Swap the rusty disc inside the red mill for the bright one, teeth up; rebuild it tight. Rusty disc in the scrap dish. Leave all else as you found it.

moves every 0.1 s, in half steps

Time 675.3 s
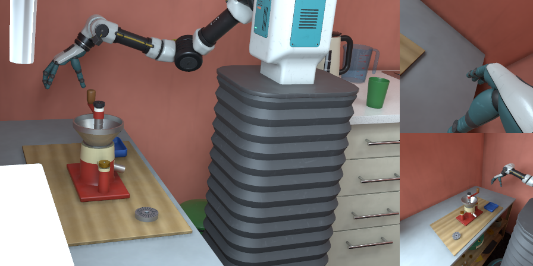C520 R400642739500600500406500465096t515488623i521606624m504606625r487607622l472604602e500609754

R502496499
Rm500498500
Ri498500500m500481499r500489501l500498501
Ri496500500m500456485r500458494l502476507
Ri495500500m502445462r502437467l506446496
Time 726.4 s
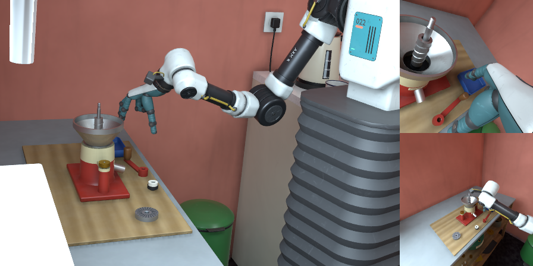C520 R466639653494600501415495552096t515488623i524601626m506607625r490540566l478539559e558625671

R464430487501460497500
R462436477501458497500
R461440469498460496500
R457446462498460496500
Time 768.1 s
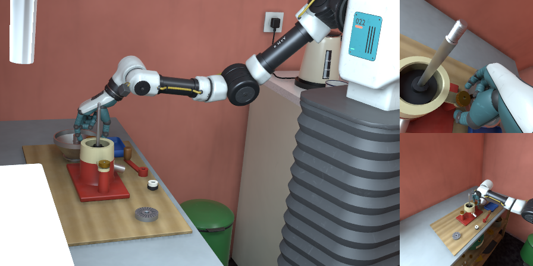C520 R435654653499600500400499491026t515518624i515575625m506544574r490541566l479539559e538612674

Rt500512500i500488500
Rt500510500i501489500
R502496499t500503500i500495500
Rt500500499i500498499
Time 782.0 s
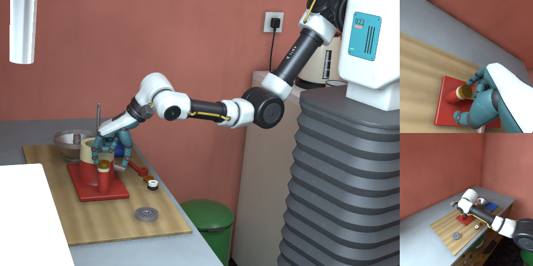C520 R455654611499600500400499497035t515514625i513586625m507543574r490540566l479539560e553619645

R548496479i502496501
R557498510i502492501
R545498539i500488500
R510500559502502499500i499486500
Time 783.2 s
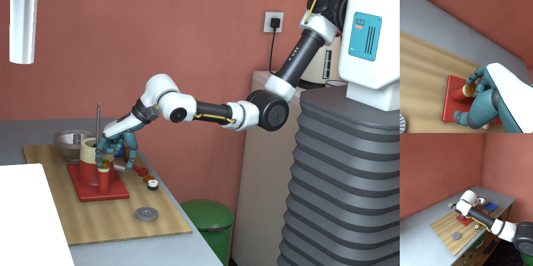C520 R460654609499600500400499499037t515514625i517589625m507543574r490540566l479539560e555620643

R544498538i500488500
R511500561i499487500
R476498556i498494499
R454498515500502500500i498500500
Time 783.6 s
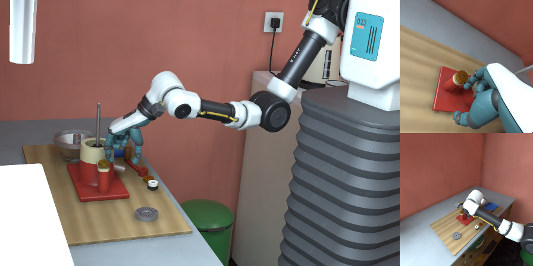C520 R460654618499600500400499499030t515514625i517575625m507543574r490540566l479539560e557623650

R457496475i498503500
R478496453i499504500
R503494451i500504500
R528496460i502500500
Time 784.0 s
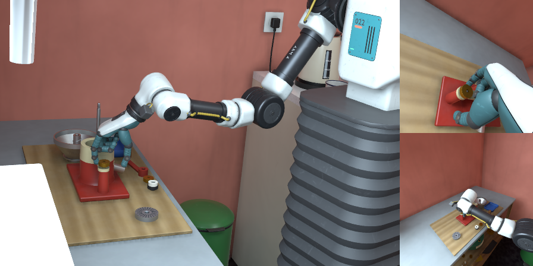C520 R455654611499600500400499500035t515514625i514585625m507543574r490540566l479539560e552619644

R549496481500500500500i502496501
R558498512i502492501
R546498537500502500500i500489500
R512500558i499488500
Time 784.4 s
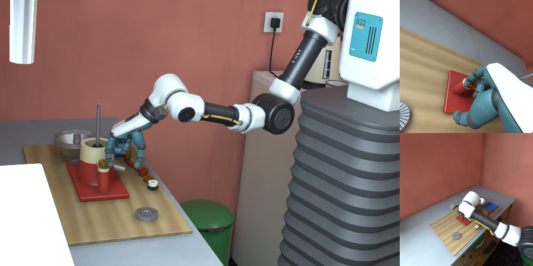C520 R464654612499600500400499500032t515514625i517578626m507543574r490540566l479539560e559623645

R475498554i498494499
R455498517i498499500
R449498483i498502500
R452500469i498504500
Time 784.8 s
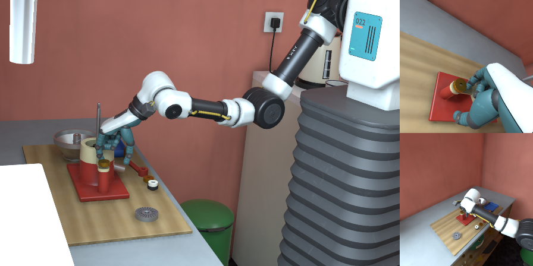C520 R454654616499600500400499501031t515514625i514577626m507543574r490540566l479539560e553621648

R460500472i500504500
hold
R497496497500502500500
hold
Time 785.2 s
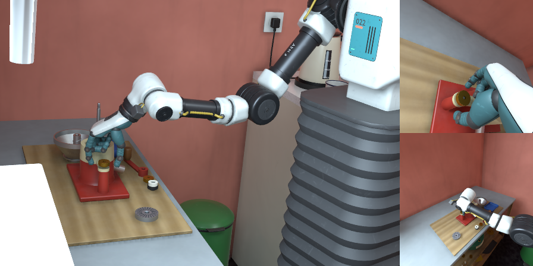C520 R450655613500600500400500501032t515514625i515580625m507543574r490540566l479539560e548617644

hold
R519494489
R539492479
R550494474
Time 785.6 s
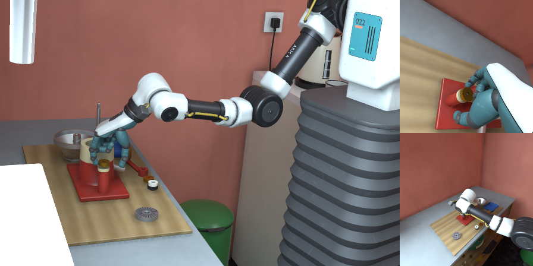C520 R455654611500600500400500501033t515514625i515582626m507543574r490540566l479539560e551618643

R550496481
R552498504i501495500
R549498529i500490500
R521498554i498488500
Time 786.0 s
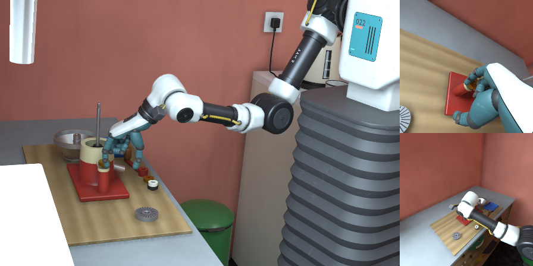C520 R463654611499600500400499500033t515514625i518581626m507543574r490540566l479539560e559622644

R484498564i497489499
R455496532i497498499
R450498491500502500500i499502500
R467496460i499504501
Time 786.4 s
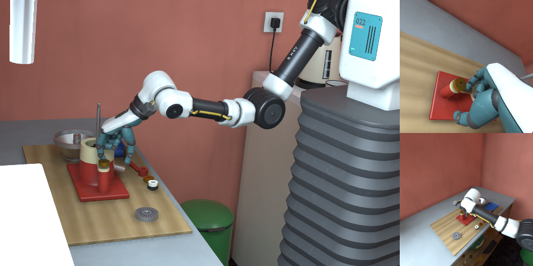C520 R455654616500600500400500502031t515514625i514576625m507543574r490540566l479539560e553621648

R492496451i500505501
R520496456i501502500
R542496471500500500500i502498500
R555496500i502495500
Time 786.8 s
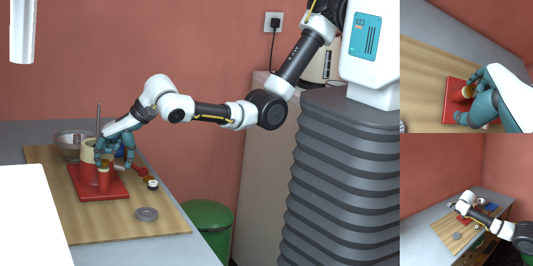C520 R459654608499600500400499502036t515514625i515588626m507543574r490540566l479539560e554620642

R552498530i501491500
R521498554502502499500i499489499
R486498563i496490499
R457496532
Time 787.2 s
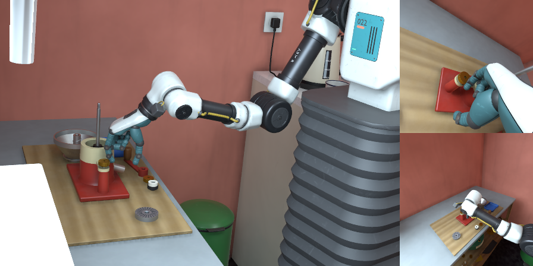C520 R461654617500600500400500502030t515514625i516575625m507543574r490540566l479539560e558623648

R451500493500502500500i498503500
R468496461i499504501
R492496451i500505501
R520494455
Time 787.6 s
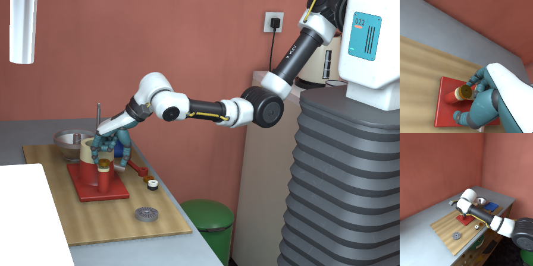C520 R454654611500600500400500503034t515514625i514583626m507543574r490540566l479539560e552619644

R542496471i502498500
R555496502
R552498530i501492500
R521498554502502499500i499491499
